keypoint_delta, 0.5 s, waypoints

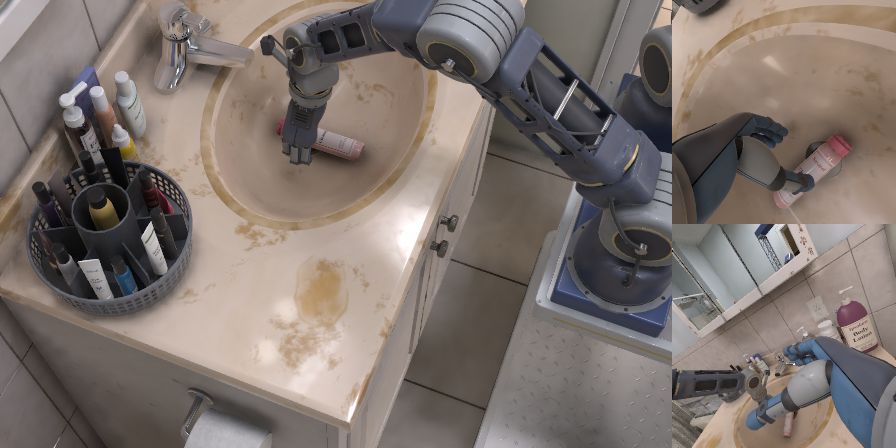R 232 941 1094, -56 15 -82, -83 1 56, 81, tips 13 -10 103, 18 89 104, 3 90 105, -11 90 102. L -64 1271 913, 11 89 44, 33 -45 83, 60, tips 13 -3 105, 18 -76 105, 3 -76 105, -10 -77 102. Camera 2070, -1 86 50, 100 1 0

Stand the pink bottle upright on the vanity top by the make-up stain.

R500500500 L506532514497504490505494510t500494500i500508500m500508500r500508500
